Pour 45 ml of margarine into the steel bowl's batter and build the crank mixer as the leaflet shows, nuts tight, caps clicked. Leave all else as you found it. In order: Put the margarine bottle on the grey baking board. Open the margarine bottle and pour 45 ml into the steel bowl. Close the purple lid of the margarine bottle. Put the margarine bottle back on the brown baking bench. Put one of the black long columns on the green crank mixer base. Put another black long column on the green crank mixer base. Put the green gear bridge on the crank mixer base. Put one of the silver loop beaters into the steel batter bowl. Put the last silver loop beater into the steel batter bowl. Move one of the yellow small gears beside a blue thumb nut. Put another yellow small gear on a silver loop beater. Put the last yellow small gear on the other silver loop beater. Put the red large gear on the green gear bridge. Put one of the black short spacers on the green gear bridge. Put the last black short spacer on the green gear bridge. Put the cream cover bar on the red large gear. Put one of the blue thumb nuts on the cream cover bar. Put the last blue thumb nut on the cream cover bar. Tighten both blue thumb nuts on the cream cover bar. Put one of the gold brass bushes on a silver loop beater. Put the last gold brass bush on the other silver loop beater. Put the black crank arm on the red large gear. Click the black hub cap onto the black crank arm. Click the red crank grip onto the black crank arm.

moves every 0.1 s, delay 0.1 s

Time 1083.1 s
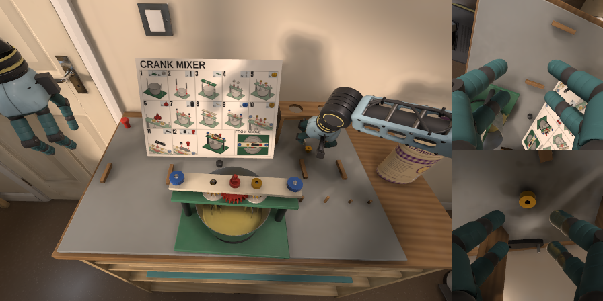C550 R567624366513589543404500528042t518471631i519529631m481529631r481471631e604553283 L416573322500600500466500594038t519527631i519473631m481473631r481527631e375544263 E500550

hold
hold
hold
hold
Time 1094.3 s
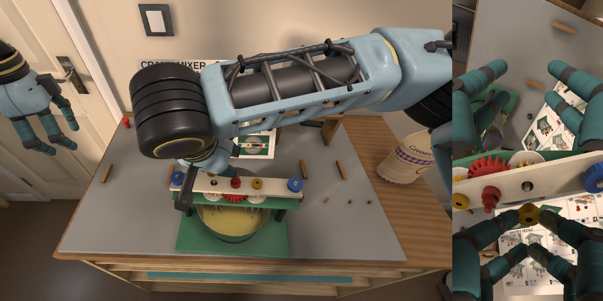C550 R491579311513589544404500528015t519486631i519517631m481507628r481495627e560527299 L416573322500600500466500594038t519527631i519473631m481473631r481527631e375544263 E500550

hold
hold
hold
hold
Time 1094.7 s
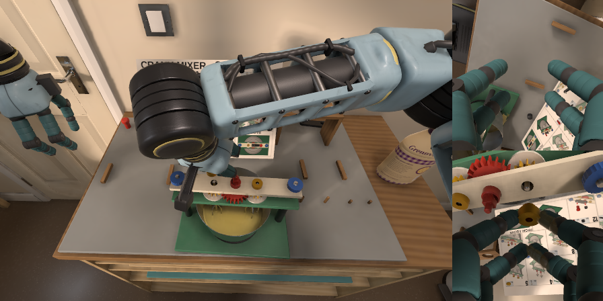C550 R491579311513589544404500528015t519486631i519517631m481507628r481495627e560527299 L416573322500600500466500594038t519527631i519473631m481473631r481527631e375544263 E500550

Rt499509497i501484494
Ri501484494
Ri501484494
Ri501484494
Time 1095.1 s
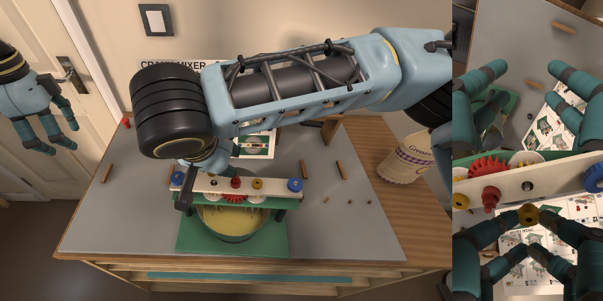C550 R491579311513589544404500528015t518485631i519517631m481507628r481495627e560527299 L416573322500600500466500594038t519527631i519473631m481473631r481527631e375544263 E500550

Ri501484494
Ri501485494
Ri501485494
Ri501485494
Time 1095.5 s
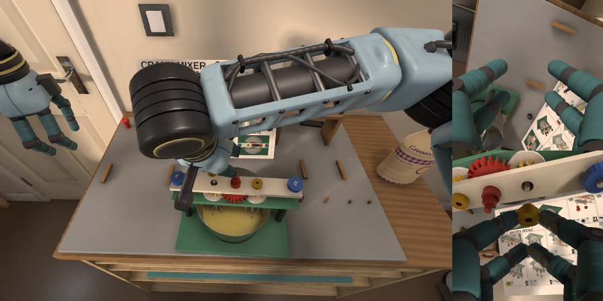C550 R491579311513589544404500528015t518485631i519517631m481507628r481495627e560527299 L416573322500600500466500594038t519527631i519473631m481473631r481527631e375544263 E500550

Ri501485494
Ri501485494
Ri501485494
Ri501485494
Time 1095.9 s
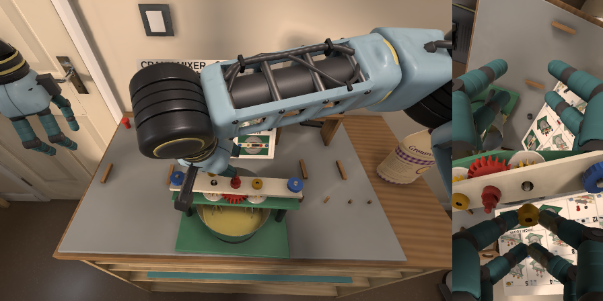C550 R491579311513589544404500528015t518485631i519517631m481507628r481495627e560527299 L416573322500600500466500594038t519527631i519473631m481473631r481527631e375544263 E500550

Ri501485494
Ri501485494
Ri501485494
Ri501485494
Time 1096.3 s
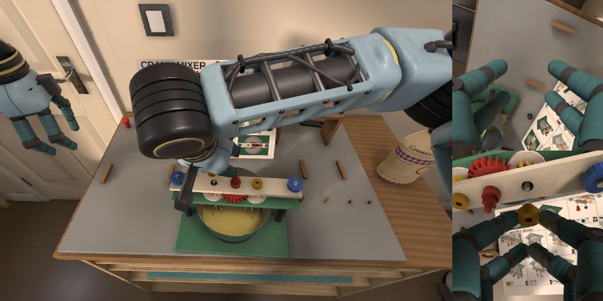C550 R491579311513589544404500528015t518485631i519517631m481507628r481495627e560527299 L416573322500600500466500594038t519527631i519473631m481473631r481527631e375544263 E500550

Ri501485494
Ri501485494
Ri501485494
Ri501485494
